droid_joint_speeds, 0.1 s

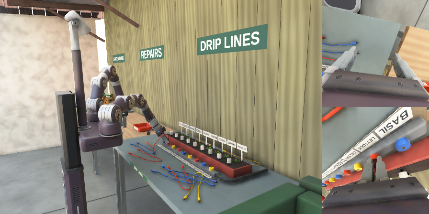R joints -41 77 3 55 -47 45 107, 561 102 59, 47 -28 -84, 52 86 0, 11. L joints 43 24 25 105 0 26 -43, 320 433 156, 0 0 -100, 0 100 0, 94. Torso joints 780. Base. Camera -275 -1466 636, 44 88 -17, 89 -46 -4

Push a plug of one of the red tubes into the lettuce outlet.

[0.00, 0.00, 0.00, 0.00, 0.00, 0.00, 0.00, 0.99, 0.00, 0.00, 0.00, 0.00, 0.00, 0.00, 0.00, 0.00, 0.000, 0.000, 0.000, 0.00]
